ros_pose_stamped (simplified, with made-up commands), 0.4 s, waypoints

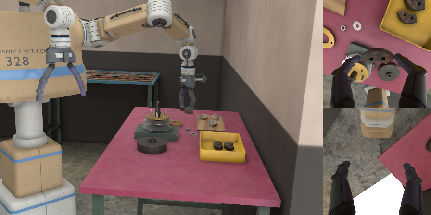R 284 8 280, 0 0 -100, 0 100 0, 126, tips 0 -74 146, 0 74 147. L 256 590 152, 0 1 -100, 93 -36 0, 83, tips 0 51 146, 0 -49 147. Base. Camera 1329 -482 513, -73 64 -23, 65 76 3
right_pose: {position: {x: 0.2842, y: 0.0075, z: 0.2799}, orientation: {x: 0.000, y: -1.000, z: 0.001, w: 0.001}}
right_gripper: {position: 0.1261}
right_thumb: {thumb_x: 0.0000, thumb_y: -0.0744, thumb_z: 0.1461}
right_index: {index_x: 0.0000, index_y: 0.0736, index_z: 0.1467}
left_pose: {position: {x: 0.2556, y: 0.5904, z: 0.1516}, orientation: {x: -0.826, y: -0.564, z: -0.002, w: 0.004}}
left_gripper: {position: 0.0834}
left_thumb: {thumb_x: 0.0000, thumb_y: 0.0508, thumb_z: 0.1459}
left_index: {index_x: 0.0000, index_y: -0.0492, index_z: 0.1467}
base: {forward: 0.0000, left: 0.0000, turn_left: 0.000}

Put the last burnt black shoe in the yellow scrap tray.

right_pose: {position: {x: 0.2843, y: 0.0075, z: 0.2799}, orientation: {x: 0.000, y: -1.000, z: 0.001, w: 0.001}}
left_pose: {position: {x: 0.3652, y: 0.6082, z: 0.0729}, orientation: {x: -0.925, y: -0.379, z: -0.017, w: 0.005}}
left_gripper: {position: 0.0690}
left_thumb: {thumb_x: 0.0000, thumb_y: 0.0424, thumb_z: 0.1460}
left_index: {index_x: 0.0000, index_y: -0.0375, index_z: 0.1467}
